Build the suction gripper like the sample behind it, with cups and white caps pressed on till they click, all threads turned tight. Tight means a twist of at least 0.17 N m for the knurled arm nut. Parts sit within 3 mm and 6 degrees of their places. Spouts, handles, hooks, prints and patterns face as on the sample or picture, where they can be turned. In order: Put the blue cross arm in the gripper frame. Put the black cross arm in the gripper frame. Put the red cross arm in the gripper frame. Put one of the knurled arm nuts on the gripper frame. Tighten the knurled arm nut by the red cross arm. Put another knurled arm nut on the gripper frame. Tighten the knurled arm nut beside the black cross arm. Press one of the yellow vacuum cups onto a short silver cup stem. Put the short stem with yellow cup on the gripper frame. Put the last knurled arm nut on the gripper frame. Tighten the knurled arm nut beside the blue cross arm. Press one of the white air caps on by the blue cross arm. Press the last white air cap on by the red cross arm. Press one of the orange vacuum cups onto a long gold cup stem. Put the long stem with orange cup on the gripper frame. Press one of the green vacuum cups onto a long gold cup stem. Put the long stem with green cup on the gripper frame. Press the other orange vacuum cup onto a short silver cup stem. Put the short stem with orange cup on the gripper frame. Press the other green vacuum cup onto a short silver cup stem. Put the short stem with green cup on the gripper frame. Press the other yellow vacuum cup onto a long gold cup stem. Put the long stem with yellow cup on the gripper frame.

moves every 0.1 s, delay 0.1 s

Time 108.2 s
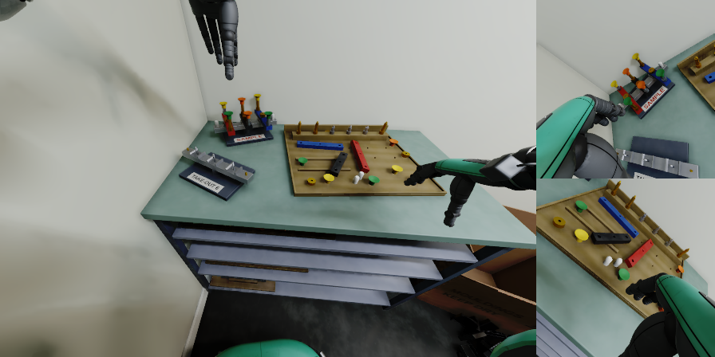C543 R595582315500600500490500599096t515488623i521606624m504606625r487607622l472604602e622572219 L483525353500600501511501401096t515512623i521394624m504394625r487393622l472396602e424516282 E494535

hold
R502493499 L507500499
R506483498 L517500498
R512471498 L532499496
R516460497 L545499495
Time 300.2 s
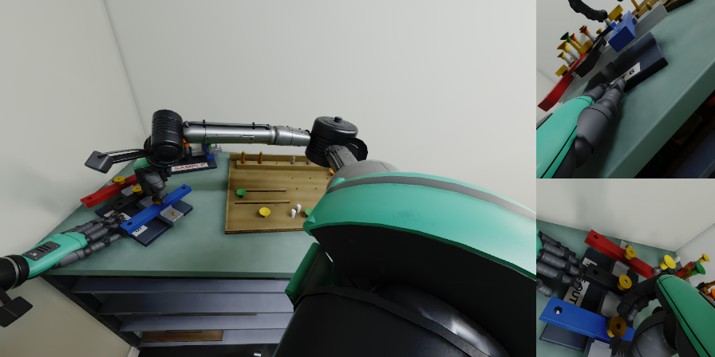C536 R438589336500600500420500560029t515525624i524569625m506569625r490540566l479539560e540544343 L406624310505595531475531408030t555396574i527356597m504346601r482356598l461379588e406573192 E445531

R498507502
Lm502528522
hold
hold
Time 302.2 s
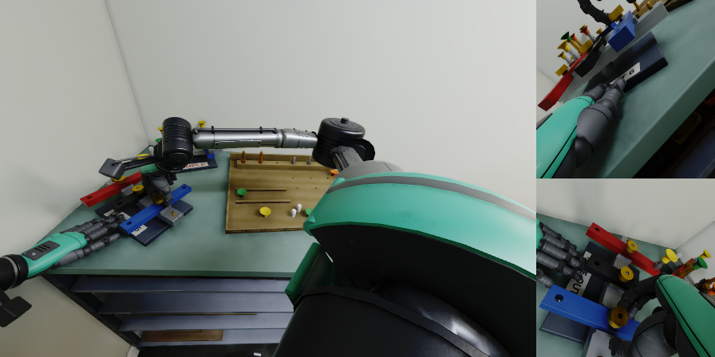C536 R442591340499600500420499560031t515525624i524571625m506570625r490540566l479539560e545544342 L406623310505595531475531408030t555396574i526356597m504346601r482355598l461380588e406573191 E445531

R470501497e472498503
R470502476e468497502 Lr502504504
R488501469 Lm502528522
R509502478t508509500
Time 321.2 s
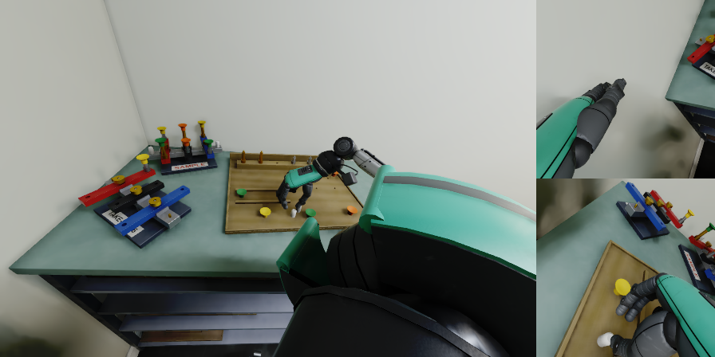C536 R533601349500600500400500495024t515527624i524566625m507566625r490540567l479539559e604565286 L416533247499600500582501443029t555396574i527357597m504346602r483358602l461379588e405520162 E445531

hold
Ll500501501
Ll499498497
hold
R501499499 Lr500497496
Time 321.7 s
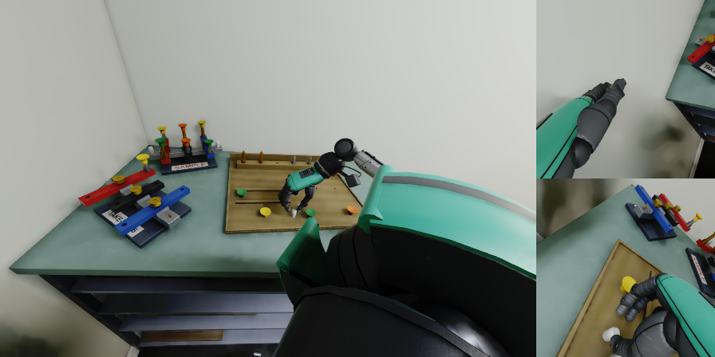C536 R534601349500600500400500494024t515527624i524566625m507566625r490540567l479539559e604565286 L417533248499600499582500443029t555396574i527357597m504346602r483358601l461380589e405520162 E445531

hold
hold
R500499500
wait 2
R502506501
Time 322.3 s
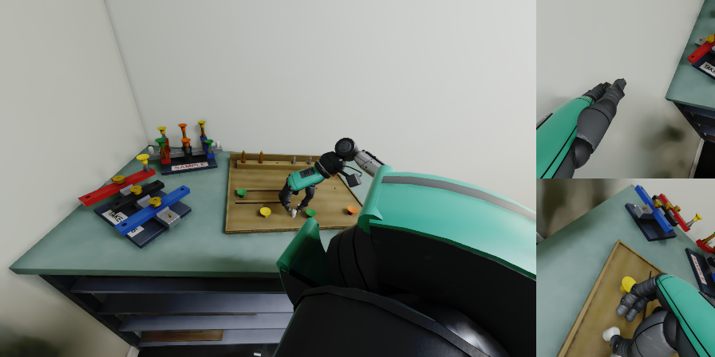C536 R534601349500600500400500494024t515527624i524566625m507566625r490540567l479539559e604565286 L417533248499600499582500443029t555396574i527357597m504346602r483358601l460379588e405520162 E445531

R504511503e499505498
R504514503
R501512501
R500508500
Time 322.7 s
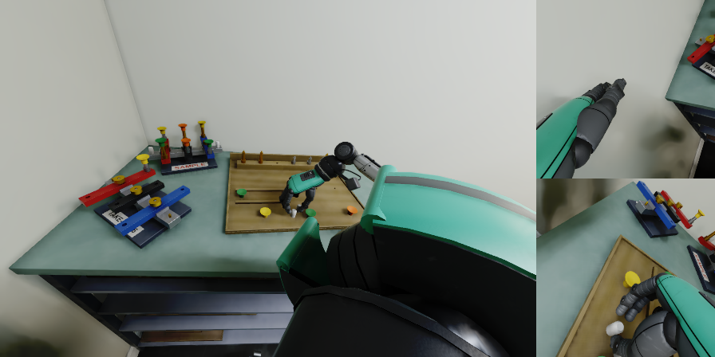C536 R535606349500600500400500494024t515527624i524566625m507566625r490540567l479539559e604566285 L416533248499600499582500443029t555396574i527357597m504346602r483358601l460379588e405520162 E445531

hold
hold
hold
Rt500505500i500496500m500496500
R500500500 Ll500501501
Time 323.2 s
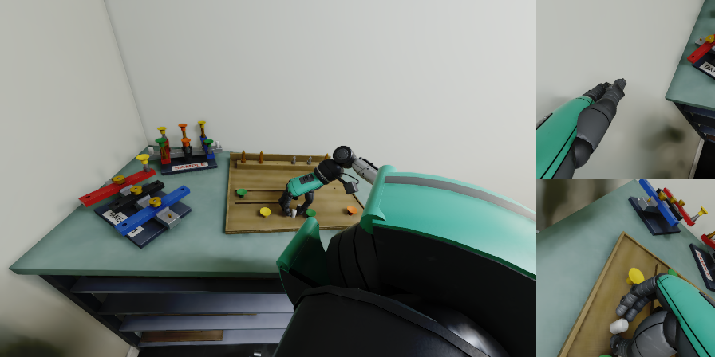C536 R535607349500600500400500494023t515528624i524566625m507566625r490540567l479539559e604566285 L416533248499600499582500443029t555396574i527357597m504346602r483358601l460379588e405520162 E445531

Rt500505500i500496500m500496500 Ll500498497
Rt500505500i500496500m500495500
Rt500504500i500496500
Rt500504500i500495500m500495500
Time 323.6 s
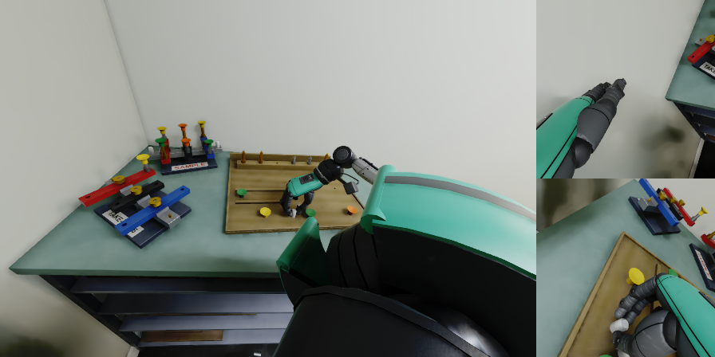C536 R535607349500600500400500494011t515534625i524560625m507560625r490540567l479539559e604566285 L416533248499600499582500443029t555396574i527357597m504346602r483358601l461380588e405520162 E445531

Rt500500499i500495500m499500500
Rt500504498i499499499m500499499r500500499
Rt501510497i499498499m500497498r500500497l500501498
Rt502513496i499497498m500495498l501500497
